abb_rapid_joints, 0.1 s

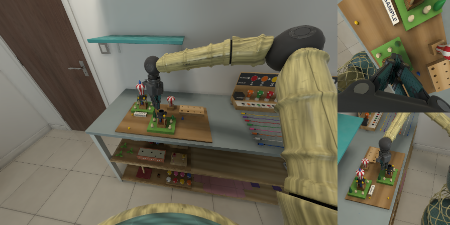R joints 121 18 67 97 119 75 31, 704 84 158, 0 1 -100, 63 -78 -1, 0. Torso joints 514. Camera 136 0 555, 78 1 -62, 1 -100 0
MoveAbsJ [120.9,17.6,67.3,96.9,118.7,75.4,30.6], vmax, fine, tool0;
g_MoveTo 0.0;
Set_torso [514.3];

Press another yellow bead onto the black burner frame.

MoveAbsJ [119.1,14.1,68.9,92.4,118.6,76.7,23.6], vmax, fine, tool0;
g_MoveTo 19.0;
